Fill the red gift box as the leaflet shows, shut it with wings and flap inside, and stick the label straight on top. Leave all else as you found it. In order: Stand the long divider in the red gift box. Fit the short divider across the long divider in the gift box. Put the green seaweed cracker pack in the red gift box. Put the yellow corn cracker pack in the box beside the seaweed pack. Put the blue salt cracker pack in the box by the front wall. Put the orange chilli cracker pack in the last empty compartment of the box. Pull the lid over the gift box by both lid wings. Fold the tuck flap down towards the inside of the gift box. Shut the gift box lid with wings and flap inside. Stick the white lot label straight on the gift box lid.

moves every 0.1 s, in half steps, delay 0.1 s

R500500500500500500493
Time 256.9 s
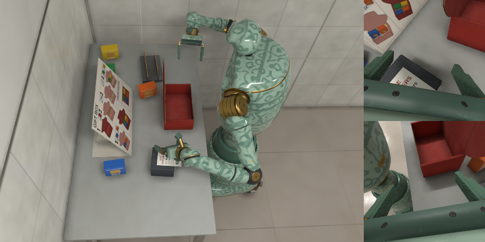C556 R528834574496561421400494501110e591833644 L499853452449559563586530541110e595843410

R488502508500502500500 L502492494501498498500
R471504522501504498480 L506480487504492493500
R450508537504506498500 L507468480506486487500
R433512548505508497487 L509458471509484484500
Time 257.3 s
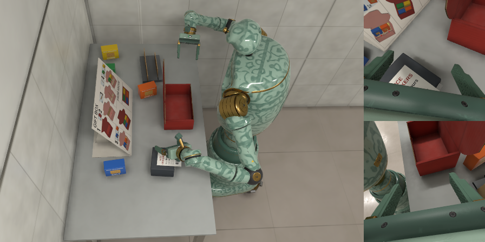C556 R522835579494562422400495503090e588832644 L500848450449560562585524547110e596841409

R424514556505508497500 L510452467510482482500
R419514557507510498487 L511448465508480481500
R419514557507510498500 L512450468508480481500
R421514559505510497487 L510456469509482484500
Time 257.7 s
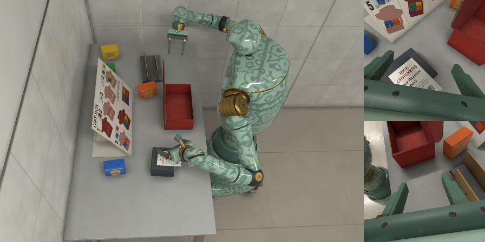C556 R504838591491565425400497509064e577826644 L503837442449563558579509560110e595837405

R419514557507510498500 L508464475508486488500
R419514557507510498489e440472478 L506474484505490491500
R422514557507510498500 L503486490502496494500
R426514553507510498495
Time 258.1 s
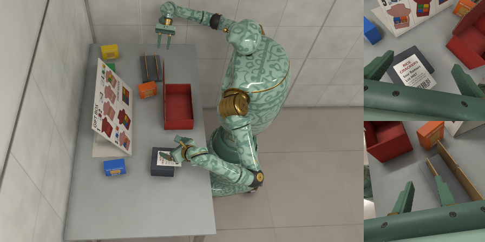C556 R486841604488568428401500516040e564819639 L504832438449564557575500567110e594834403

R440512543506508500500
R457508532504506498500
R476504519503506500500
R490500505
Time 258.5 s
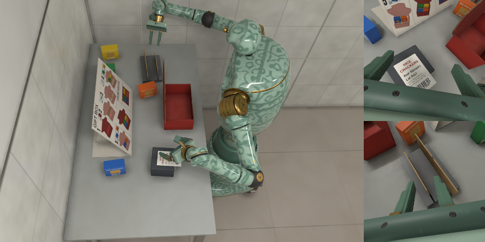C556 R476843611486570430402501520035e555812634 L504832438449564557575500566110e594834403

hold
hold
L500498500
B499497505
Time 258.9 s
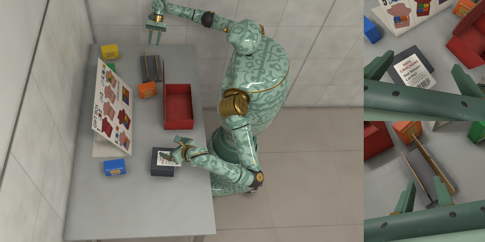C556 R476843611485570431402500521035e555813634 L504832438449564557575500566110e594834403

B497489516
B494478531
B492469545
B491462556
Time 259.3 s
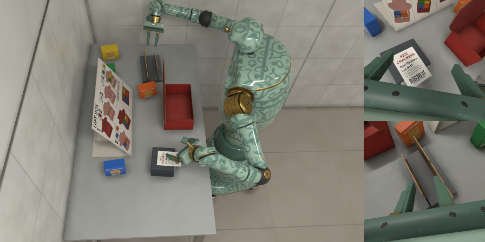C556 R473843606492570430401500512035e550813637 L516831437444564552568500573110e609834410

B490457561
B490456563
B491458560
B491463554
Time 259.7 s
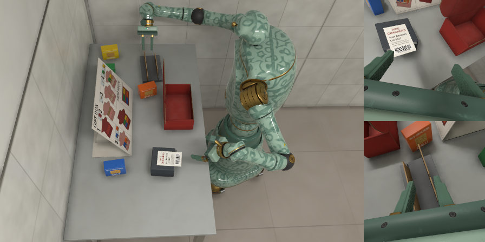C556 R468843597505570429400500493035e537813641 L542831439435564541553500585110e638834430

B492471542
B495481528
B498491513
hold
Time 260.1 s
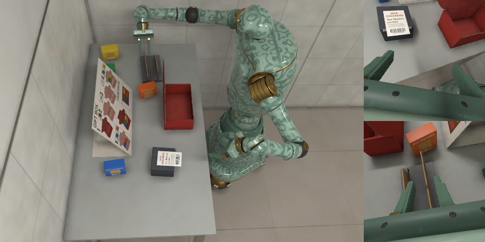C556 R466843592511570430401500484035e531813642 L555831441432564535545500589110e651834441

hold
hold
hold
hold
